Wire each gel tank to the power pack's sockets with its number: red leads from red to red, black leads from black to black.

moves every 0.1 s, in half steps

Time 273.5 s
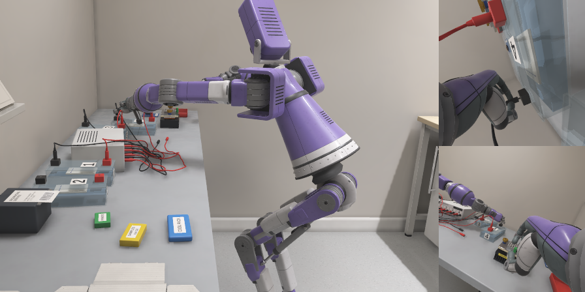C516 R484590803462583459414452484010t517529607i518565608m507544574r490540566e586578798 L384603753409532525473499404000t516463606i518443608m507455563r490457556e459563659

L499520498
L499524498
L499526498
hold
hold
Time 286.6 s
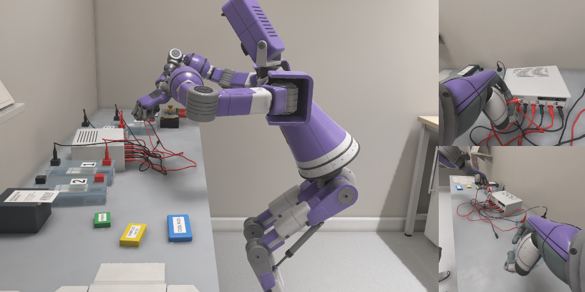C516 R446585757529591471430500429010t517529607i518565608m507544574r490540566e516566783 L435588641473594521577507563001t518465606i519444607m507455563r490457555e491557576

L487486441468522500500
L488488443467522501500t501493497e525478469
L488490443468522500500t501494497i501505498
L488492443468522500500i501506498
L489496440468522500500i501505498
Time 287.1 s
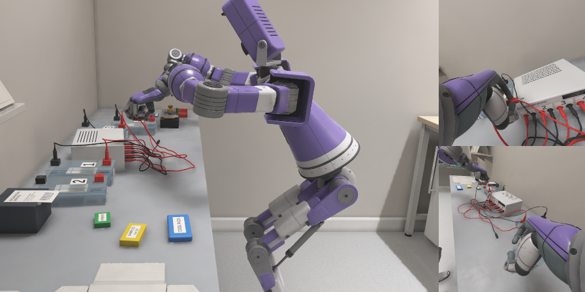C516 R446585757529591471430500429010t517529607i518565608m507544574r490540566e516565783 L431585625476597498588523542001t519465606i519443608m507455563r490457555e497553568

L490494442468522502500i501506497
L490496442468522502500i501505497
L488498443469522501500
L490500442468522500500e535490469
L489500440468522500500t500493496i501507496e534494472
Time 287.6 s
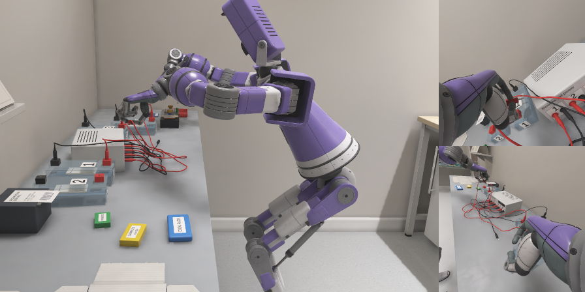C516 R446585757529591471430500429010t517529607i518565608m507544574r490540566e516565783 L428584610472594478593532518001t519465606i519444608m507455563r490457555e506552560

L490500442467522501500t500495497i501505497e536500471
L489502440467522501500t500494497i501506497e534506475
L490504442469522501500t500492496i501507496e535502477
L490506442469522501500t500494497i501506497
L490506442469522501500i501505498
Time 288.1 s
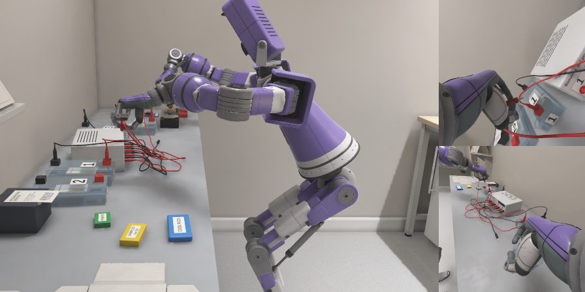C516 R446585757529591471430500429010t517529607i518565608m507544574r490540566e516565783 L425584593464583456593534487000t519465606i519444608m507455563r490457555e515552553

R499502496 L491508441468522500500i501506497
R489502469501496502500 L490508439468522500500i501505497
R479504440501494502500 L490510439468522500500t500493497i501507497
R469506415501490502500 L490512439467522501500t500494497i501506497
R464510404502490503500 L490512439467522501500
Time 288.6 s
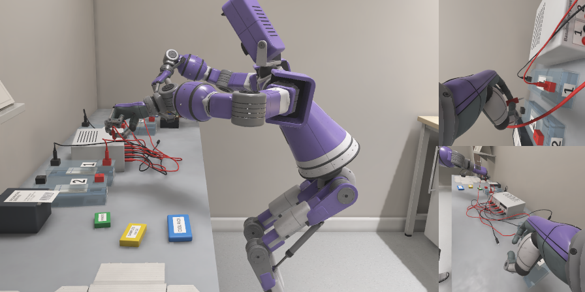C516 R444585749529592473432500427010t517529607i518565608m507544574r490540566e511567780 L422586578455570444589527462001t519465606i519444608m507455563r490457555e524555548

R462510398502490503500 L491512441469522501500i501505497
R464508396502490503500 L490514439469522501500t500493497i502508496
R465508398502488503500 L491520441468522500500t500492496i502509495
R465508401502488503500e448496448 L490522442468522500500t499494498i501507497
R465508405502490503500 L491528443469522501500
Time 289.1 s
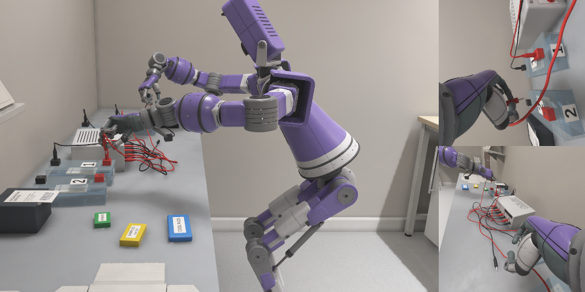C516 R433588720530593478441500419010t517529607i518565608m507544574r490540566e498569767 L418590561441550436577511438000t519465606i519444608m507455563r490457555e532557545

R467508409502492503500 L492534445472520502500t500493497
R474508421502494503500 L495540460481514501500
R479506440501494502500 L496536476490508499500
R488504467 L499522491
hold
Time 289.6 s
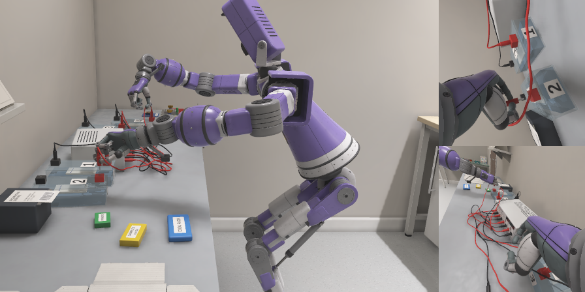C516 R426590702529594482446501416010t517529607i518565608m507544574r490540566e489568755 L417598551434540436570501428001t518465606i519444608m507455563r490457555e534560544

hold
hold
L500500500
hold
L500502500497500502500
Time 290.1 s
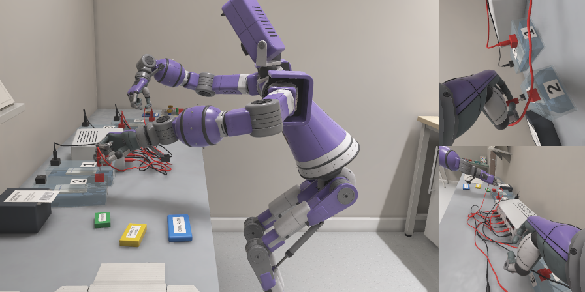C516 R426590702529594482446500416010t517529607i518565608m507544574r490540566e489568755 L417598552434540436570501428001t518465606i519444608m507455563r490457555e534560544

L500506500494500506500
L498508501494500509500
L498508501496498508500
L498508501497500507500
L501510502498500504500
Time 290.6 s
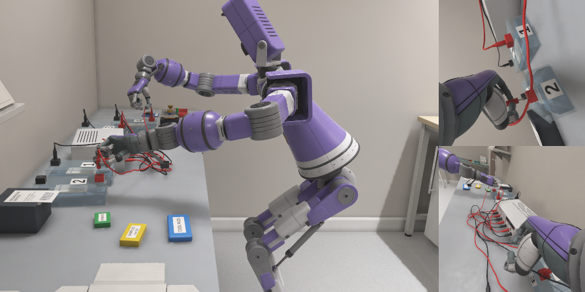C516 R426590702529594482446500416010t517529607i518565608m507544574r490540566e489568755 L416600552432533435570503429001t518465606i519444608m507455563r490457555e534562544

L500512500
L500510500
L500508500
L500508500e496494501
L500506500
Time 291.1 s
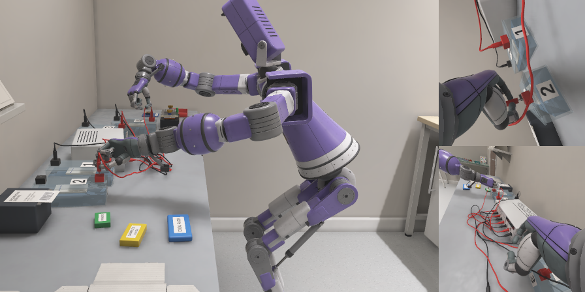C516 R426590702529594482446500416010t517529607i518565608m507544574r490540566e489568755 L416602552432532434570503429001t518465606i519444608m507455563r490457555e533562544

hold
hold
L501504497t501489495i502511494m500500501r500500501
L502504496t502483491i504516490
Lt502480488i504518487
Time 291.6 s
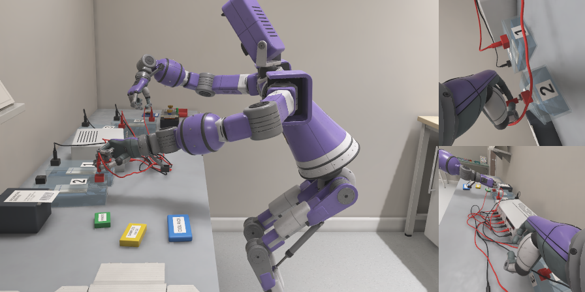C516 R426590702529594482446500416010t517529607i518565608m507544574r490540566e489568755 L417602552432532434570503429000t518465606i519444608m507455564r490457556e533562544

L503506498t503478486i505520485
L503508498t503476484i505522483m500500499
L502512499
L502516499r500500499
L502520499
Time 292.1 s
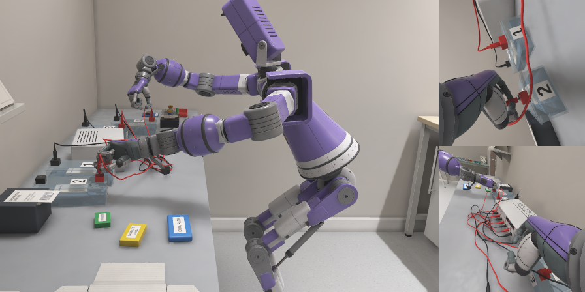C516 R426590702529594482446500416010t517529607i518565608m507544574r490540566e489568755 L417603551432532434570503429000t518464606i519444608m507455563r490457556e534562544

L500520500
L502524499
R499500498 L502526499
L501528497
L501526497
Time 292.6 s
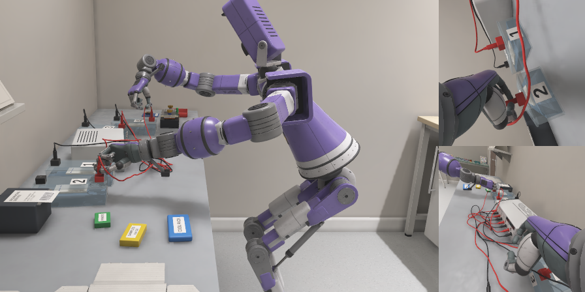C516 R426590702529594481446500416010t517529607i518565608m507544574r490540566e489568755 L417605551432532434570503429000t516463606i518444609m507455563r490457555e533563545

Li505524482
hold
hold
L504514499
L504510499t505480487i505521485m500499500
L504506499t504484490i504518488m500499499r499499500
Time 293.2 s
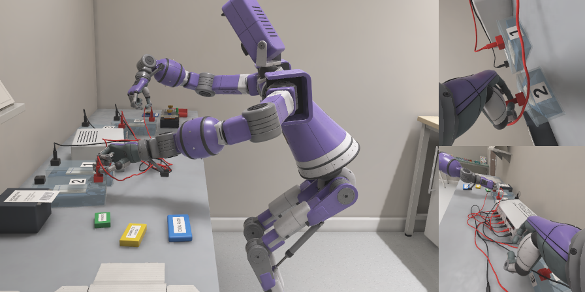C516 R426590702529594482446500416010t517529607i518565608m507544574r490540566e489568755 L416605551432532434570503429000t516463607i519444609m507455563r490457555e533563545

L504502499t503488493i503514492
L504500499t502491495i502511494
L504500499t502493496i502509495
Lt502494497i502508496
Lt501495497i501507496m500500501r501501500
Lt501496498i501506497m500501502r501501501
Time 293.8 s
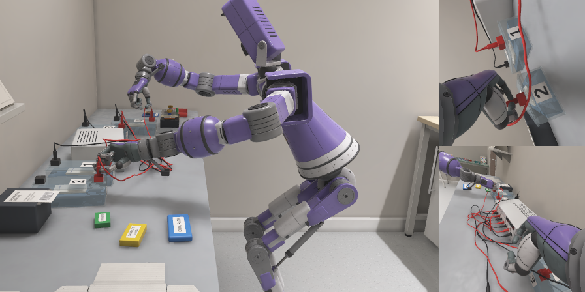C516 R426590702529594482446500416010t517529607i518565608m507544574r490540566e489568755 L417605551432532434570503429000t517464607i518444609m507454562r490457555e533563544

Lm500501503r500501502
R502500506498500501500 Lt501496498m500501503r500501503
R510496532493502507500 Lt500499499i500502498m500501504r500501504
R516494564485504513500 Lt500503499i499496498m499500506r500501505
R524490590477506516500 Lt500506500i499492499m499500506r500501506
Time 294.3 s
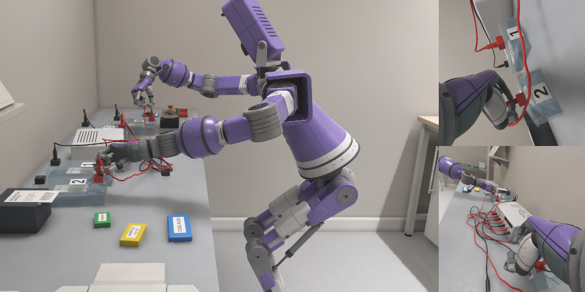C516 R428589711523594474444491417010t517529607i518565608m507544574r490540566e493571762 L417605551432532434570503429002t517466606i518442608m506456569r490458561e533563544

R528490602473506518500e571520577 Lt500506501i499492499m500500502r500501505
R530490605473506518500e574516571 Lt500504500m500500502r500501504
R529492604473508518500e573512562 L502498503t501502500i500498500m500500502
R528494602473508518500 L515488522502500499500m500500504
R526492596475506517500 L529472546505498497500t501501500m500500502
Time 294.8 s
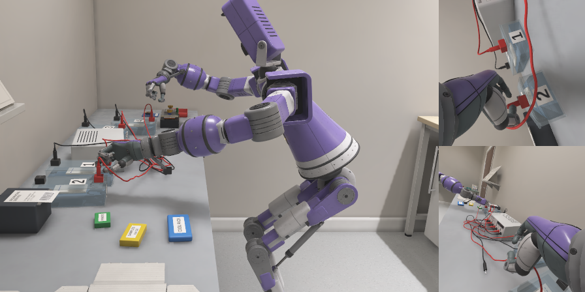C516 R435586737504587451443462427010t517529607i518565608m507544574r490540566e513575779 L419603554432533434570503429010t518471607i518435608m506456573r490460566e534563544

R523494581480504513500 L534464571513496494500m500500502
R518496565485504510500 L533466591521494488500
R509498538492502506500 L525474601528494484500
L519482603529492483500
R500500500 L512486608531490482500e446482517
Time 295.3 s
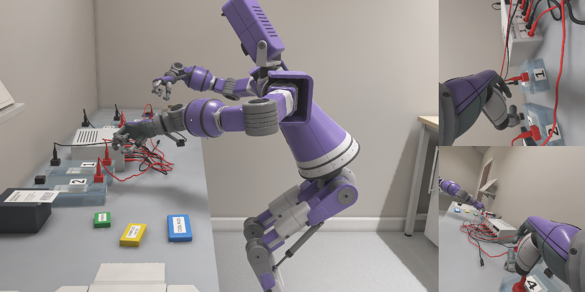C516 R438585748497582443445452432010t517529607i518565608m507544574r490540566e520576783 L427597579441554440575509434010t518471606i518435608m506456574r490460566e532560545

R499500498500500500500 L509492607531492482500e437482525
R500500500 L508494608531492482500e436484526
L508500605533492480500e436488531
L507500604531490482500e434490538
L507498604532490483500e436492541
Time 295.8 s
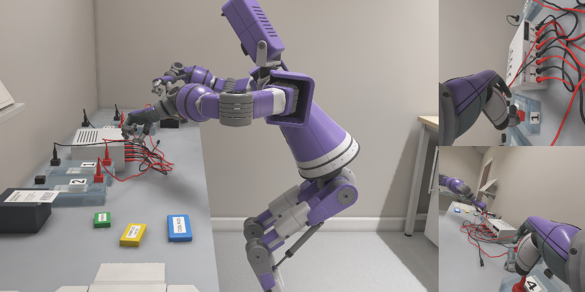C516 R438585748497582443445451432010t517529607i518565608m507544574r490540566e520576783 L430597607457578455582513444010t518471606i518435608m506456574r490460566e515556553

L508506608531492482500e435494546
L507506606531492482500e441496545
L507506606532492483500e441502552
L507510604534490482500e447506550
L508510601532492483500e453504551
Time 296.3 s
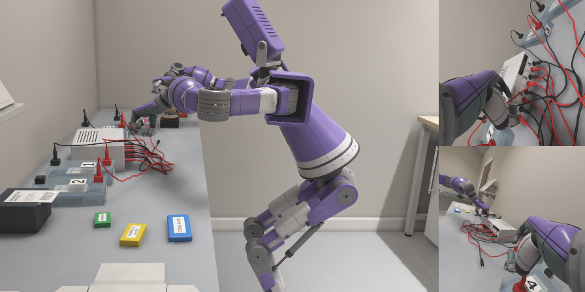C516 R438585748497582443445452432010t517529607i518565608m507544574r490540566e520576783 L432599633473593475588513454010t518471606i518435608m506456574r490460566e499556565

L508512601531492482500
L508514601531492482500
R500502500 L508516605532492483500
L507518604532492483500
L509520603532492483500e468524556
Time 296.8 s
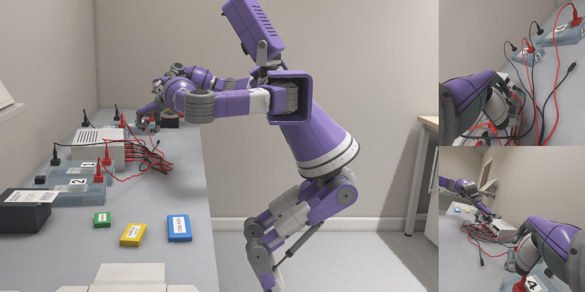C516 R438585748497582443445452432010t517529607i518565608m507544574r490540566e520576783 L436604664492600504593509465010t518471606i518435608m506456574r490460566e489561580

L508522601532492483500e471526558
L507526599532492483500e476534557
L507530599532490483500e480540559
L507534596530490484500
L507534585524494486500
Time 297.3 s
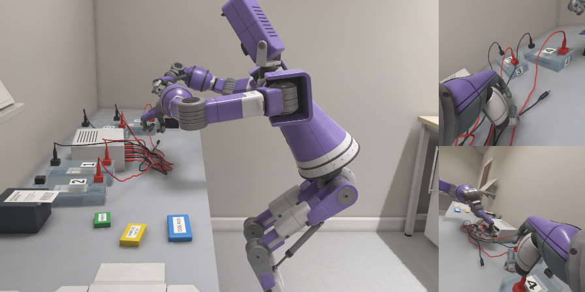C516 R438585748497582443445452432010t517529607i518565608m507544574r490540566e520576783 L439611691506595530597502474010t518471606i518435608m506456574r490460566e482569596

L507538575521496488500
L504534555514496493500
L502532539509496496500
L501518519
hold
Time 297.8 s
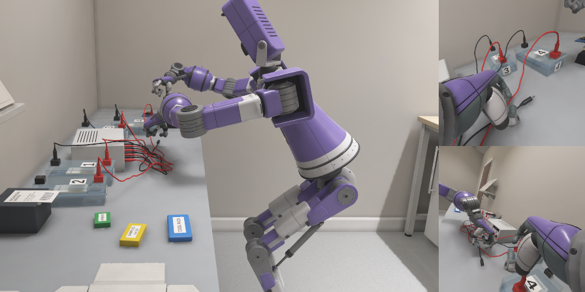C516 R438585748497582443445452432010t517529607i518565608m507544574r490540566e520576783 L439618702510591539597499477010t518471606i518435608m506456574r490460566e482578605

L500500500
hold
L501502504
L500510524
L497520546e495506542
L497534550501498502500e498512547
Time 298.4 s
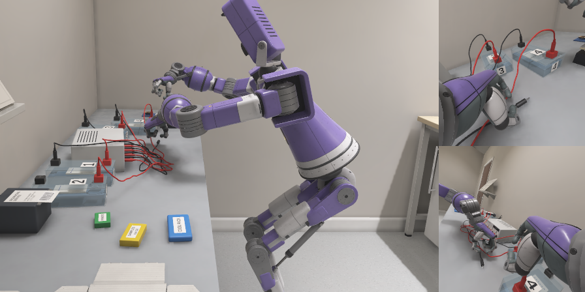C516 R438585747497582443445452432010t517529607i518565608m507544574r490540566e520576783 L439620707510591539597499477010t518471606i518435608m506456574r490460566e481579610

L499542537
L502542521
L501532509
L499516503
hold
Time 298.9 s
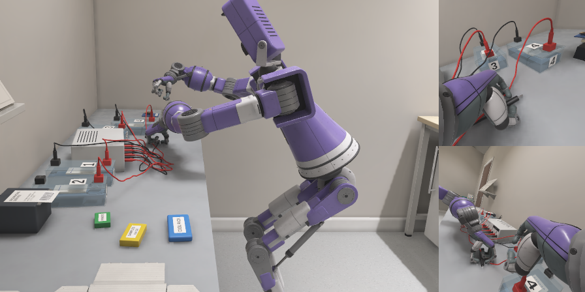C516 R438585748497582443445452432010t517529607i518565608m507544574r490540566e520576783 L439629713509591540598500478010t518471606i518435608m506456574r490460566e482583616

hold
Lt499497500i500503500
L500502500499500498500t499495500i500505500
hold
Li501505500
Li501505500
Lt500499500i500505500
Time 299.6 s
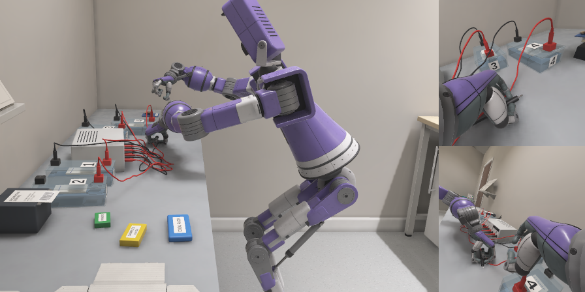C516 R438585748497582443445452432010t517529607i518565608m507544574r490540566e520576783 L439629713509591539598500478003t517466606i518440608m506456574r490460566e482583616

Lt500498500i500503500
L503502501500500500500t501497498i501505497m500500499r500500499
L507490500t501491495i502510494m500500497r500500497
L516476502500502500500t502487492i503514491
L532462500500506500500t501489495i502512494m500500497r500500497
